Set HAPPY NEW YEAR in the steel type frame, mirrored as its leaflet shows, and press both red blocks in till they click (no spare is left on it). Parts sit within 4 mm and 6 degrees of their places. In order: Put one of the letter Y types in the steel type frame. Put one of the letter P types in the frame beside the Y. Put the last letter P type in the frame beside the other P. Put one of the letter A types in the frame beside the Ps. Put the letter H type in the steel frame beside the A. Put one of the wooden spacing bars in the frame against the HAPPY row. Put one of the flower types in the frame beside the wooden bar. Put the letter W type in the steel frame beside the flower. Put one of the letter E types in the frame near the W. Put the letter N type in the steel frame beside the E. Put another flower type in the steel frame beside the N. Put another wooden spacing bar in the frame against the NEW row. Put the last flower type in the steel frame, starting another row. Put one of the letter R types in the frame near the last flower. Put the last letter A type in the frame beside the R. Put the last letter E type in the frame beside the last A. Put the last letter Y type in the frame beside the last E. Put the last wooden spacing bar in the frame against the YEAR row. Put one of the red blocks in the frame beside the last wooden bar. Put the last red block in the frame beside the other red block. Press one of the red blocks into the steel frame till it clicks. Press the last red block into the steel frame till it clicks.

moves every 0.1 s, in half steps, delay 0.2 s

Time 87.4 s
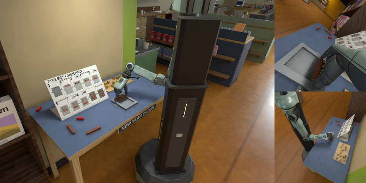C531 R477697558500600499432499427066t519498649i520614651m508554576r486552567e574654556

R502502500t500507501i500495501
Rt501500500i500501500
Rt500499500
hold
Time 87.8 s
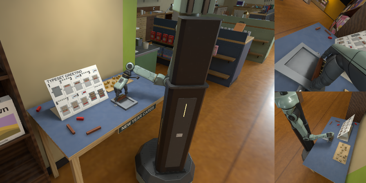C531 R478697558500600499432499427068t519498649i519615651m508554576r486552567e575654556

R500500500
hold
R500492500
R500482500
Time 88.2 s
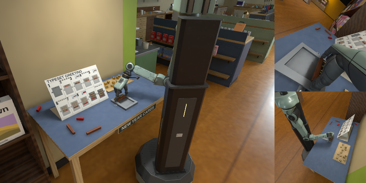C531 R478697558500600499432499427069t519496649i519616651m508554576r486552567e574654556

R500478500
R500480500
R500488500i500501500
hold
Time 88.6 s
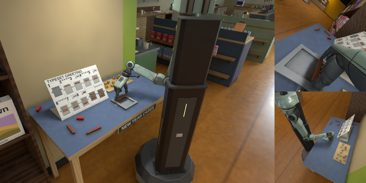C531 R478693558500600499432499427069t519496649i519616651m508554576r486552567e574654556

hold
Rt500500501m500500501r500499501
Rt500496500i500502499m500499506r500498506
Ri500503499m500500507r500497509
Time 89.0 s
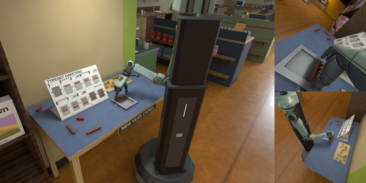C531 R478692558500600499432499427069t519497649i519616651m508554576r486552567e574654556

R501500506500502500500t500502499i500502499m499499512r500498511
R502498518500508500500t500507500i500497500
R503498538500520500500t500510500i500492500
R507498564500532502500t500511500i500490500
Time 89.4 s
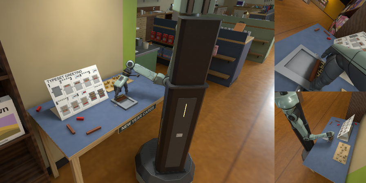C531 R478692560500600499430499429068t520498649i519617650m508552588r487548579e574654556

R510498588500544502500t500511500i500490500
R512498606500554500500t500511500i500490500
R512498616500560500500t500510500i500490500
R513498620502562501500t500509500i500490500
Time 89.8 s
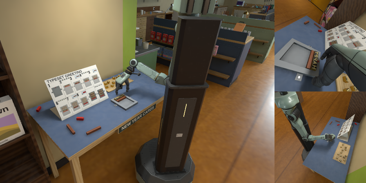C531 R480692578499600499411498455048t520511649i520604650m507553590r487549580e578654556

R513498618502562501500t500509500i500490500
R513498620502562500500t500509500i500489500
R511496621504562499500t500509500i500489500
R511496621504562501500t500499500i500498500
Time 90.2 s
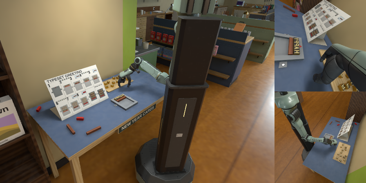C531 R482691605498600499400498501030t520522649i520591650m507552590r487549580e578654557

R511496621504560501500t500505499i500493499m500500499r500500499
R511498621504560501500t500501500i500496500m501500500r500499500
R510498613504558501500t500504500r500500501
R511498600504552499500t500501500i500499500m500500501r500500501
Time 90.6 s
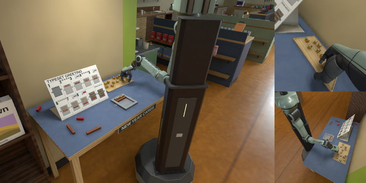C531 R485691632497600501411497545021t520527648i520584650m508552589r487548579e575653562

R508502578504542499500t500507499i501492499m500500499r500501499
R504512552504528499500t500502500i500499500m499500500r500500499
R502516528502516500500
Rm500500501r500500501
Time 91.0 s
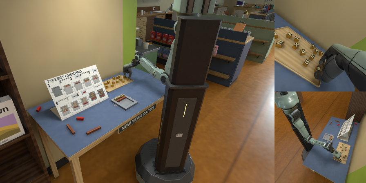C531 R487692649498600502429497571014t520532648i521579650m508552589r487549579e570652568

R500502502
hold
hold
R498518500
R497532503502498501500
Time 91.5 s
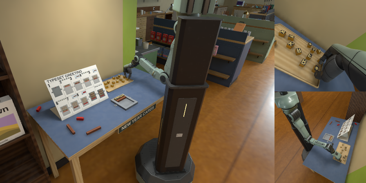C531 R487693651498600503431496573017t519530649i520581650m508552590r486549580e570652568

R499530502
R500518500
R500508500500500500500
hold
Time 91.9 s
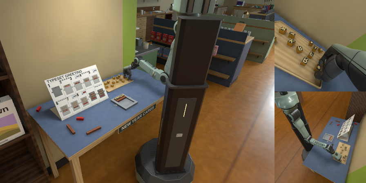C531 R487699651497600504431495572017t519530649i520582650m508552590r486549580e570652567

R500500500
hold
Rt500502500i500497500
Rt500506500i501494500
R501500498
Rt500505500i501494500
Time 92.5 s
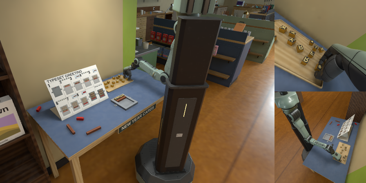C531 R487699651497600504431495572016t520531649i520580650m508552590r486549580e570652567

Rt500500499i500498500
Rt500505499i500493498m500500499r500500499
Rt501511497i501488496m500499496r500500496
Rt501515496i502486495
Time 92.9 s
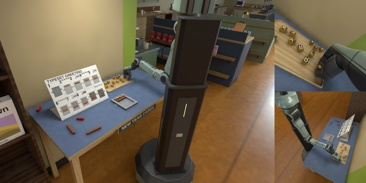C531 R487699651497600504431495572010t519534649i521576651m508552590r486549580e570652567

R500496500i502487496m500500496r500500496
R500484500t501515496m500500496r500500497
R500468500m500500496r500500497
R499456496t502514496i502487496m500500496r500500497
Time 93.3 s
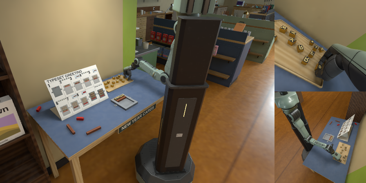C531 R487698651497600504431495572008t519536648i521575650m508552584r487549575e570652567

R499456486m500500496r500501497
R498472464
R496490439m500500496r500501497
R495498409
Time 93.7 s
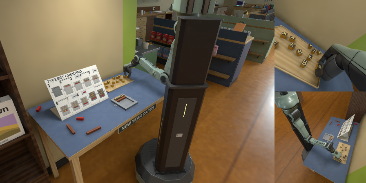C531 R486690647497600504431495572008t519536648i521575650m508552580r486550571e571652566

R494500386500498500500m500501498r500501497
R494502376
R493500372498498500500m500502499r500501499
R492500375
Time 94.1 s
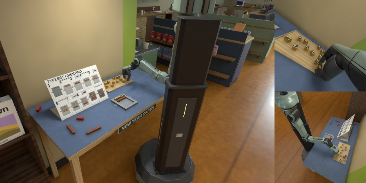C531 R485690624497600505430495572009t519536648i521575650m508553577r486551568e580654555

R492502379
R493502382
R494502384498498499500
R493502389
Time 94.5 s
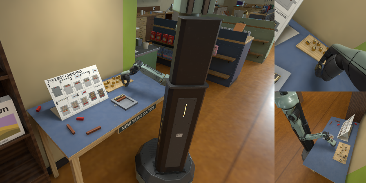C531 R484690596497600505430494571009t519536648i521575650m508554576r486551568e590654550

R491502391498498500500
R491502391
R493502391496498499500
R493500391
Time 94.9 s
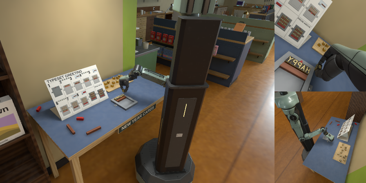C531 R482690572497600505430494571009t519536648i521575650m508554576r486551568e593654552

R492500395498498499500
R492502405
R494510430498498499500
R496514456
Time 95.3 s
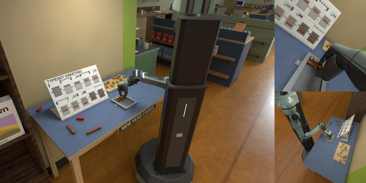C531 R481690549497600505429494570009t519536648i521575650m508554576r486551568e588654553

R497512480
hold
R500500500
hold
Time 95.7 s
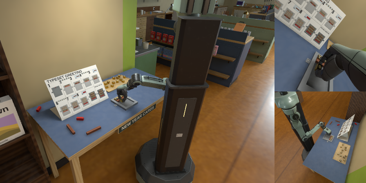C531 R480692543497600504428495570009t519536648i521575650m508554576r486551568e586654553

R500500500
R500506500
R500514500
R500524500
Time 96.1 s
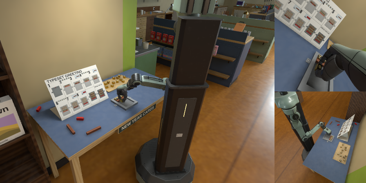C531 R480693543497600504428496570009t519536648i521575650m508554576r486551568e586654553

R500530500498498500500
R500522498
R497510497
hold
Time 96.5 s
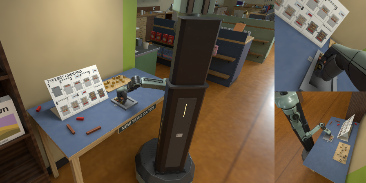C531 R480698543497600503428496569009t519536648i521575650m508554576r486551568e587654553

R500498498
R500498498
hold
hold
R500502500t501508498i501493498
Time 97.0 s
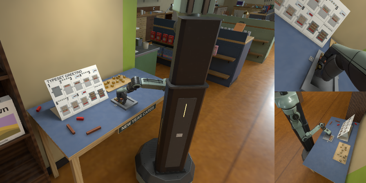C531 R480699542497600503428496569009t519536648i521575650m508554576r486551568e586654553

Rt500501500i500499500
Rt500499500i500501500
hold
Rt500499500
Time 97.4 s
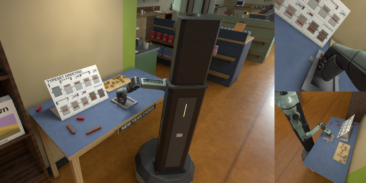C531 R480699542497600503428496569012t519534649i521577650m508554576r486551568e586654553

R500498500t500499500i500501500
R500486500t500496500i499504500
R500470500
R497462505i499503500m500500502r500499503
R493462514t501500500i500502500m500499507r500499506
R481476533500496500500r500497508
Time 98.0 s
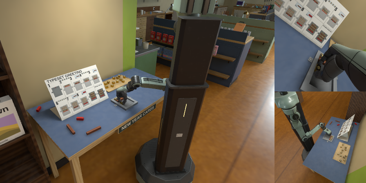C531 R480695543497600503428496569018t519530649i520580650m508554576r486551568e586654553

R469492554500492500500m500497506r500498508
R456500576502490501500m500499505
R447500592502488501500m500499505r500500503
R444500603500486502500m499500503
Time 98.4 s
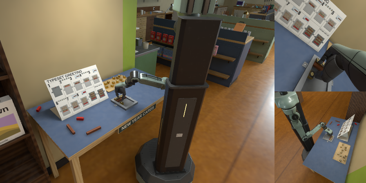C531 R475690552497600502425496566017t520531649i520582650m509552584r487548577e583654552

R441498610500486502500m499500503r500500501
R439500611502486501500t500499500m500501502
R439500611502486501500m500501502
R439500611502486501500
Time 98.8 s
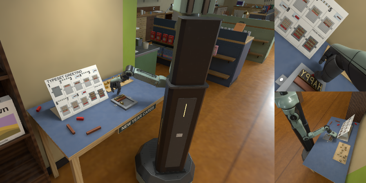C531 R462690575497600502418496558017t520531649i520582650m508551588r487548579e573654553

R437498611501486504500
R437498611501486504500
R441500610502486501500
R446500597502488501500
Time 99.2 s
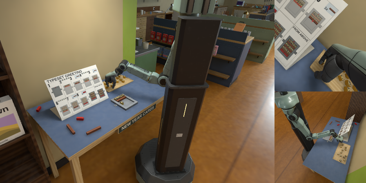C531 R448690599496600501412496548018t520530649i520582650m508552589r487548580e557650562

R455502582500490502500
R468510559500492502500
R481516535
R491512514
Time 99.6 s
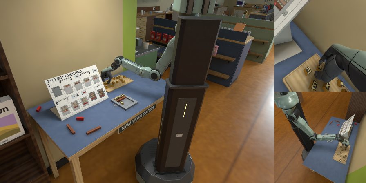C531 R437691619496600501408496540018t519530649i520582650m508552589r487548580e544644573

R497504503502500501500
hold
hold
R501518498500502500500t500501500i500498500
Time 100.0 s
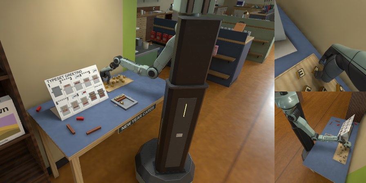C531 R435693623495600502408495539018t520530649i520582650m508552589r487548580e543643574

R504534499500504500500t500505499i500494499m500500499r500500499
R504530499t500501500i500499500m500501500r500500501
R502518500500502502500
Rm500500501r500500501
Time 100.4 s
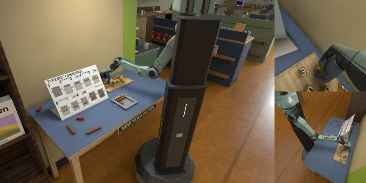C531 R436698622496600502409495540014t520532648i520579650m508552589r487548579e544644573

R500502500500500500500
hold
R500500500
Rt500502500i500498500
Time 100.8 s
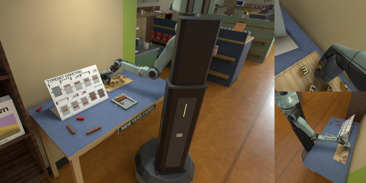C531 R436699622495600502409495541016t519531649i520581650m508552590r487548580e544644573

Rt500505500i500495500
R502498500i500494500
Rt500504500i501494500
Rt500500499i500498500
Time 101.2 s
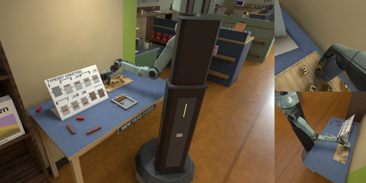C531 R436699622495600502409495541011t519535649i520577650m508552590r487548580e544644573

Rt501505499i501494498m500500499r500500498
Rt501511497i502489496m500499496r500500496
Rt501514497i502487496
R500498500t501514496m500500496r500500496
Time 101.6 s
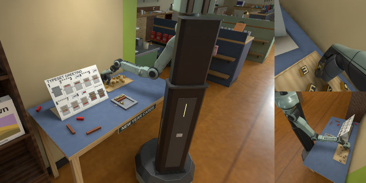C531 R436699622495600502409495541009t520535648i521575650m508552588r487548578e545644573

R500484500m500500496r500500497
R500470500m500500496r500500497
R501460498500498500500i502487496m500500496r500501497
R505456495500494500500
